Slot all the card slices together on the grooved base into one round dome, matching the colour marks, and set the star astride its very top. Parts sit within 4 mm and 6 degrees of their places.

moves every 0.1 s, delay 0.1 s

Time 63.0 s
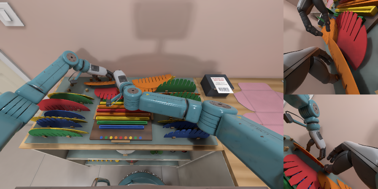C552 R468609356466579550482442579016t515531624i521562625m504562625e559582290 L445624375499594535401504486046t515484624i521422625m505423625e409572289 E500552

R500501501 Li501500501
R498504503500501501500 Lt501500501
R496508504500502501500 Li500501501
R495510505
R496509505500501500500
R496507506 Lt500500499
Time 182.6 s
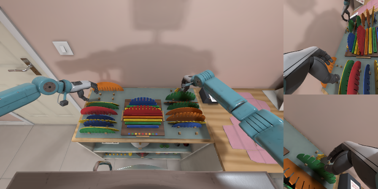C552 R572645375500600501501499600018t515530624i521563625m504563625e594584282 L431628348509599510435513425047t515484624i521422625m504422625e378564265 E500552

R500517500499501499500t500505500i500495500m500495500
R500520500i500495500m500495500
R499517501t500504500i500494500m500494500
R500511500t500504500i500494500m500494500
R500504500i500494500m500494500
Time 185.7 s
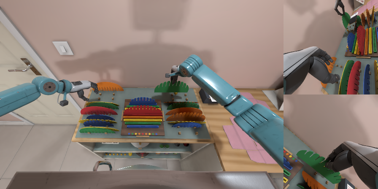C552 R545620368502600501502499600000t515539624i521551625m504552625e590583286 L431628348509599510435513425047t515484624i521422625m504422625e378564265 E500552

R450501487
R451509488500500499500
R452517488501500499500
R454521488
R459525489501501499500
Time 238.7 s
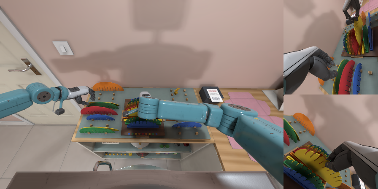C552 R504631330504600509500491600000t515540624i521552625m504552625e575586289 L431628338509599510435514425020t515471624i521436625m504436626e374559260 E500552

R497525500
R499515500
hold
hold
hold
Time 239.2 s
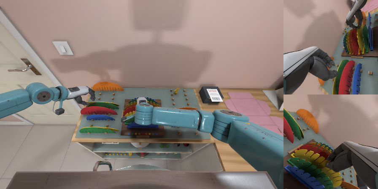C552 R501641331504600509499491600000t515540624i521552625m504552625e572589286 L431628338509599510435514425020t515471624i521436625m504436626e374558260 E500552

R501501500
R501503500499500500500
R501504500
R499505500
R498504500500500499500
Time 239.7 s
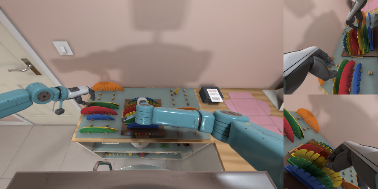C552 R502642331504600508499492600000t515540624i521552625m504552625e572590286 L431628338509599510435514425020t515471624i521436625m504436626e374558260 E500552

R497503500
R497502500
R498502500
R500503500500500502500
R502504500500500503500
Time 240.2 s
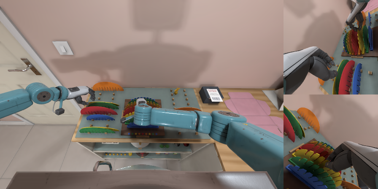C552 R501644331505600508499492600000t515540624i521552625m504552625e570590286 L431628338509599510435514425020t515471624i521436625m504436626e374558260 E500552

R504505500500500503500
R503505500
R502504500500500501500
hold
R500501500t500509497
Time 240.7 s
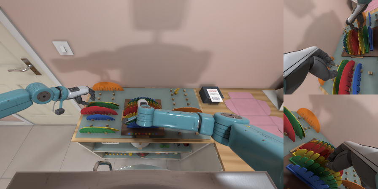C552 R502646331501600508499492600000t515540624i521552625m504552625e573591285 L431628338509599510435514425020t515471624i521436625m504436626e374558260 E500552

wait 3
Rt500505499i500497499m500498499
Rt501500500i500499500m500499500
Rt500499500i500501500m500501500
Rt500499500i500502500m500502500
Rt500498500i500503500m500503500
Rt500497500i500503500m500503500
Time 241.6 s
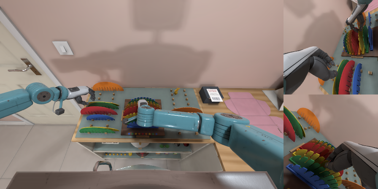C552 R502647331501600508499492600001t515537624i521553625m504553626e573591284 L431628338509599510435514425020t515471624i521436625m504436626e374558260 E500552

Rt500492500i500509500m500510500
Rt500494500m500508500
hold
hold
hold
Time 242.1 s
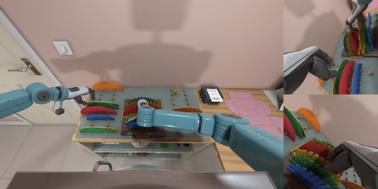C552 R502647331501600508499492600016t515531624i521562625m504563626e573591284 L431628338509599510435514425020t515471624i521436625m504436626e374558260 E500552

hold
hold
hold
R502494499e503496503
R504481498t500499500e507492506
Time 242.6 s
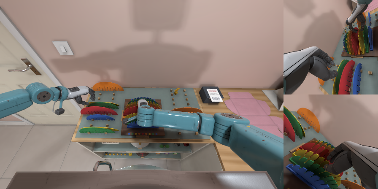C552 R502647331501600508499492600017t515531624i521563625m504563626e573591284 L431628338509599510435514425020t515471624i521436625m504436626e374558260 E500552

R514475498e517490505
R529479500499500500500e530490500
R542489501498501500500e540490495
R549497501e544489490
R551502502498500500500e545488486
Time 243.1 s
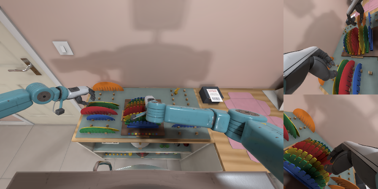C552 R513638330501600507500493600018t515530624i521563625m504563626e585587285 L431628338509599510435514425020t515471624i521436625m504436626e374559260 E500552

R550504502498500500500e543487484
R550505502498501500500e540485482
R550504502498501500500e538483481
R551504502498500500500e536482480
R551504502498500500500e533481479
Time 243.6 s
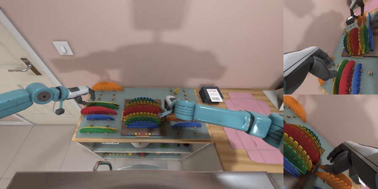C552 R540640331501600504501496600018t515530624i521563625m504563626e607579276 L431628338509599511435514425020t515471624i521436625m504436626e374559260 E500552

R550504502498501500500e530480479
R550504502e526480480
R544504502498500500500
R535503502
R522501501
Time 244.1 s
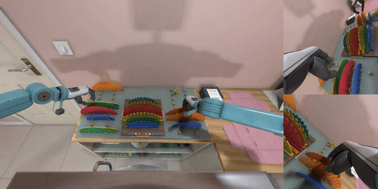C552 R566641332500600500501500600018t515530624i521563625m504563626e622569266 L431628338509599510435514425020t515471624i521436625m504436626e374558260 E500552

R509501500
hold
hold
hold
R500507500t500505500i500495500m500494500
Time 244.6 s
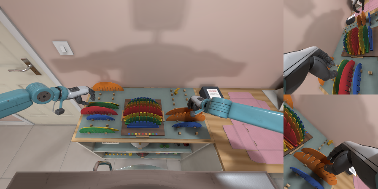C552 R572642332500600500501500600018t515530624i521563625m504563626e624567263 L431628338509599510435514425020t515471624i521436625m504436626e374558260 E500552

R500514500500501501500
R500517500i500494500m500494499
R499515500t500504500i500494500m500494499
R499509500t500504500i500494500m500494500
R500503500t500504500i500494500
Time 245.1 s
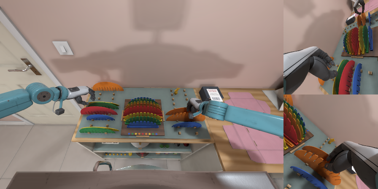C552 R571648332499600500502500600006t515535624i521557626m504556625e622570264 L431628338509599510435514425020t515471624i521436625m504436626e374558260 E500552

Rt500504500i500495499m501496500
Rt500501499i500498499m501499499
Rt500505498i500497498m500498498
Rt500509497i499495498m500497498
Rt501510497i499494498
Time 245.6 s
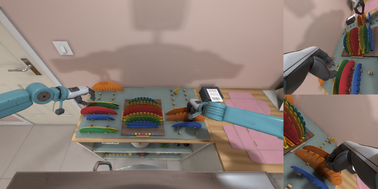C552 R571649332499600500502500600000t516537624i521552625m504552625e622570264 L431628338509599510435514425020t515471624i521436625m504436626e374558260 E500552

hold
R500498500t501509497i500494498m500496499
R500490500
R500481500m500496498
R500477500500499499500
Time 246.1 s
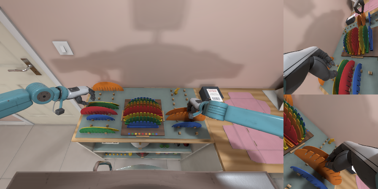C552 R571646332500600500502500600000t515539624i521551625m504552626e622570263 L431628338509599510435514425020t515471624i521436625m504436626e374558259 E500552

R500479499
R500487500
hold
R500500500
hold
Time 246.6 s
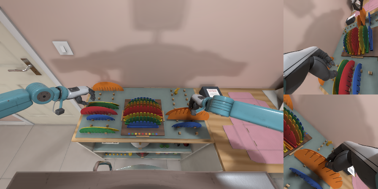C552 R571639332500600500501500600000t516539624i522551625m504551625e624566263 L431628338509599510435514425020t515471624i521436625m504436626e374558260 E500552

hold
hold
R498486500
R494472500
R482465501e499490510
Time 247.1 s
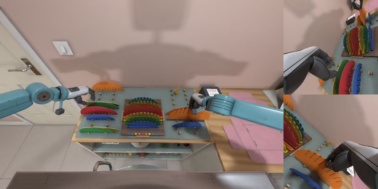C552 R571635332500600500501500600000t516539624i522551625m504551625e625565263 L431628338509599510435514425020t515471624i521436625m504436626e374558259 E500552

R469465502501500500500e492496518
R459469503e484503525
R454474503501499500500e477508530
R451480503e471511533 L500500500
R450485503501499499500e466512533
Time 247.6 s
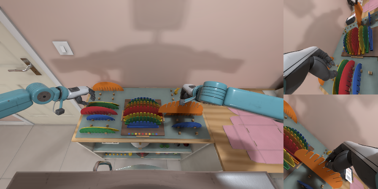C552 R552619333500600502500498600000t516539624i522551625m504551625e619564273 L431628338509599510435514425020t515471624i521436625m504436626e374558260 E500552

R448493503e461513532
R448501503501499500500
R449511503502499500500
R451519503
R453525502e456517513
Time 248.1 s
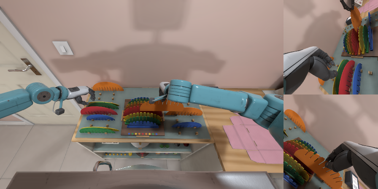C552 R525620335501600504499496600000t516539624i522551625m504551625e598572288 L431628338509599510435514425020t515471624i521436625m504436626e374558260 E500552

R455527502501499500500
R458529502502499500500
R463530502
R476528501
R489525500
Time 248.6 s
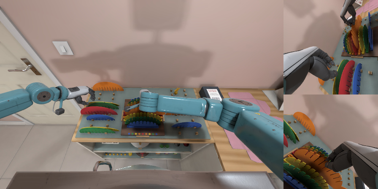C552 R503634336502600505498495600000t516539624i522551625m504551625e576582292 L431628338509599510435514425020t515471624i521436625m504436626e374558260 E500552

R497515500
hold
hold
R501500500
hold
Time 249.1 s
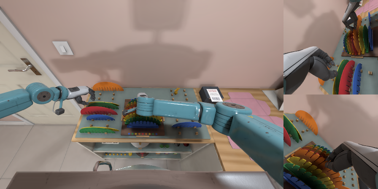C552 R501640336501600506498494600000t516539624i522551625m504551625e572585291 L431628338509599510435514425020t515471624i521436625m504436626e374558260 E500552

hold
hold
hold
hold
R501502500501500499500
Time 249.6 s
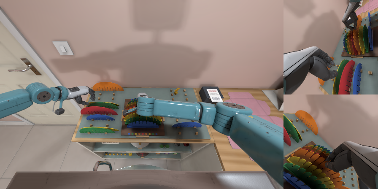C552 R501640336501600506498494600000t516539624i522551625m504551625e573585291 L431628338509599510435514425020t515471624i521436625m504436626e374558260 E500552

R500504499502499499500e500499501
R499506499
R499505500
R498504500
R497503500500500499500
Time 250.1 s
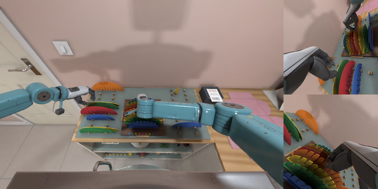C552 R501642336502600507497493600000t516539624i522551625m504551625e572585291 L431628338509599510435514425020t515471624i521436625m504436626e374558260 E500552

R497502500
R498502500500500500500
R501503500500500502500
R503504500500500503500
R504503500500500503500
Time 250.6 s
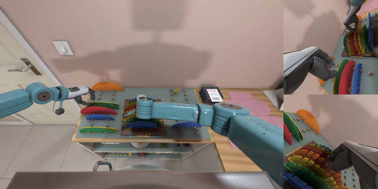C552 R501643336501600507497493600000t516539624i522551625m504551625e571585290 L431628338509599510435514425020t515471624i521436625m504436626e374558260 E500552

R503502500
hold
hold
hold
Rt501505499i499497499m500499500
Rt499500500i500499500m500499500
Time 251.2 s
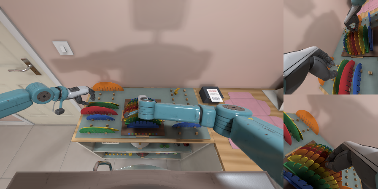C552 R502644336499600507498493600000t516539624i522551625m504551625e573586289 L431628338509599510435514425020t515471624i521436625m504436626e374558260 E500552

R500500500t500499500i500501500m500501500
Rt500498500i500502500m500502500
Rt500498500i500503500m500503500
Rt500497500i500503500m500503500
Rt500493500i500510500m500510500
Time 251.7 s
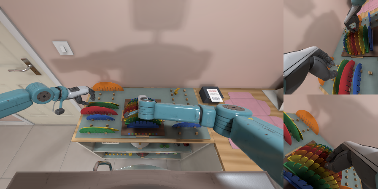C552 R502644336499600507498493600003t515536624i521554626m504554625e573586289 L431628338509599510435514425020t515471624i521436625m504436626e374558260 E500552

Rt500495500
Rm501511500
Rm501510501
Rm501510502
Rm500509502
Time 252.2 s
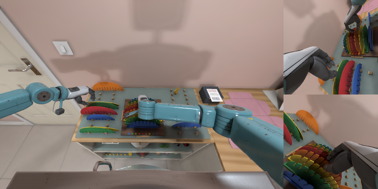C552 R501644336499600508498492600016t515531624i521563626m504561623e573586290 L431628338509599510435514425020t515471624i521436625m504436626e374558260 E500552

Rm500509503
Rm500509503
R502494501
R503481500m500509504
R513477497m499506503
R530485492499500500500m499497500e532491498
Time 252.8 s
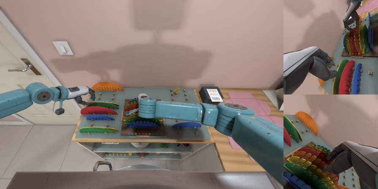C552 R502639336499600508498492600021t515530624i521563626m505570627e574585290 L431628338509599510435514425020t515471624i521436625m504436626e374558259 E500552

R544498490499501500500m500493499e543492491
R551507490498501500500m500493498e545494484
R551512490498501500500e545494480
R551513490498501500500e543492478
R551513490e540490477
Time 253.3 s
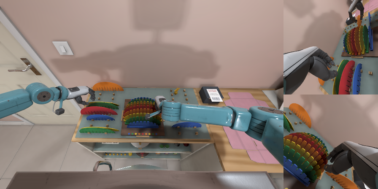C552 R526640330499600505499495600018t515530624i521563626m504564625e595581284 L431628338509599510435514425020t515471624i521436625m504436626e374558260 E500552

R551513490498501500500e538488476
R551514490e535487475
R551514491498501499500
R551513490
R551513490498501500500
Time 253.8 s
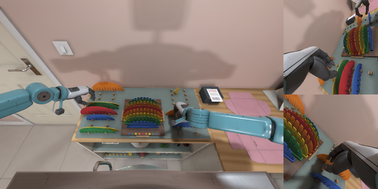C552 R554647325500600502500498600018t515530624i521563626m504564625e615575271 L431628338509599510435514425020t515471624i521436625m504436626e374558260 E500552

R545511491
R536509494
R523506496499500499500
hold
R502501500
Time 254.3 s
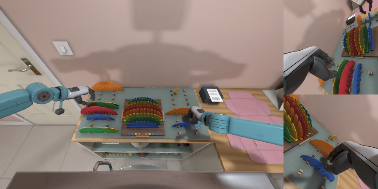C552 R572652321500600500501500600018t515530624i521563626m504564625e625568260 L431628338509599510435514425020t515471624i521436625m504436626e373558260 E500552

R500500500
hold
R500504500t500505500i500494500m500495500
R499511500
R499516500500501501500i500494500m500495500e495506504
R499516500t500505500i500494500m500495500
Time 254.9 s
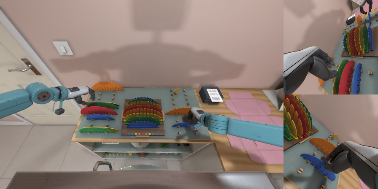C552 R572655321500600500501500600010t515534624i521559626m504560625e624569260 L431628338509599510435514425020t515471624i521436625m504436626e374558260 E500552

R500512500t500504500i500494500m500495500
Rt500504500i500493500m500495500
R500501500t500505500m500495500
Rt500502500i499498499m500498500
Rt500505498i499496498m500500499
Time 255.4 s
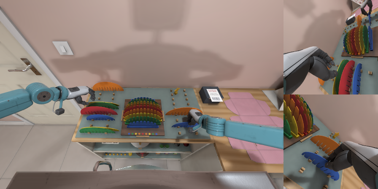C552 R572659321499600500502500600000t516538625i522552626m504553626e623571261 L431628338509599510435514425020t515471624i521436625m504436626e374558260 E500552

Rt500508496i499494497m500499498
Rt501511496i499492497m500498498
hold
hold
R500490500t501509497
R500480500500500499500
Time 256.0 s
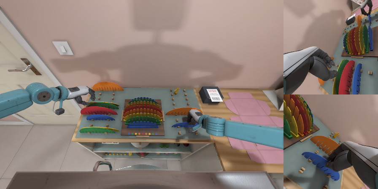C552 R572659321499600500502500600000t515540624i521552626m504553624e623571261 L431628338509599510435514425020t515471624i521436625m504436626e374559260 E500552

R500476500
R500479500
R500487501
hold
R500500500
